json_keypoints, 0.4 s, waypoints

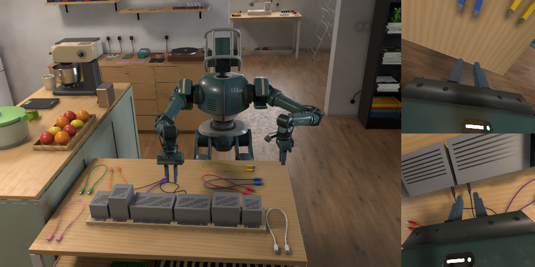R 682 -230 137, 25 0 -97, -7 -100 -2, 25. L 468 281 102, 2 0 -100, -99 -11 -1, 25. Base. Camera 2033 -5 1020, -90 -6 -44, -5 100 -4
{"right": {"points": [651.3, -230.2, 253.2, 683.4, -207.9, 137.6, 680.1, -252.2, 136.7]}, "left": {"points": [466.3, 281.1, 222.1, 445.6, 278.4, 101.8, 490.8, 283.3, 102.5]}, "base": [0.0, 0.0, 0.000]}

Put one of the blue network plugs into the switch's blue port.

{"right": {"points": [650.5, -229.6, 252.7, 683.5, -207.9, 137.2, 680.4, -252.3, 136.6]}, "left": {"points": [466.8, 280.8, 222.0, 445.6, 278.2, 101.8, 490.8, 283.0, 102.3]}, "base": [20.8, -32.4, -0.020]}
